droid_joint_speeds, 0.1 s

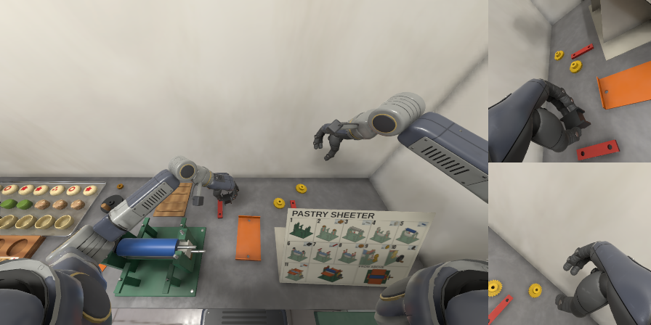R joints 68 92 -79 104 78 -67 28, 512 -269 1141, 0 0 -100, 98 18 0, 41, tips 15 19 125, 24 74 126, 6 75 126, -10 40 66, -21 39 59. L joints 49 49 -83 97 70 -68 -35, 444 70 947, 1 -1 -100, -28 96 -1, 22, tips 15 -28 124, 23 -65 125, 6 -65 125, -10 -41 57, -22 -40 52. Torso joints 669. Base. Head 0 48. Camera 113 -1 1529, 67 0 -75, 0 -100 0

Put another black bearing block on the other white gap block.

[0.00, 0.00, 0.00, 0.00, 0.00, 0.00, 0.00, 0.57, 0.000, 0.000, 0.000, 0.000, 0.000, 0.000, 0.000, 0.000, 0.000, 0.000, 0.000, 0.000, 0.000, 0.000, 0.000, 0.75, 0.05, -0.04, 0.80, 0.33, -0.54, -0.14, 0.92, 0.000, 0.000, 0.000, 0.000, 0.000, 0.000, 0.000, 0.000, 0.000, 0.000, 0.000, 0.000, 0.000, 0.000, 0.000, 0.000, 0.000, 0.000, 0.00, 0.00, 0.00]
